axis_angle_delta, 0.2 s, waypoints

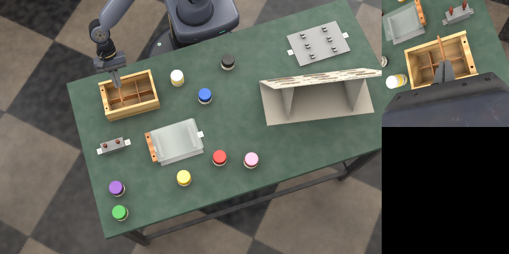R 353 -396 123, 54 -2 -84, -3 -100 0, 3. Base. Camera 1132 -274 1652, -33 6 -94, 30 95 -5

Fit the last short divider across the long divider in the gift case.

position: 0.0 0.0 -0.2; gripper: 0.0
base: 0.0 0.0 0.0
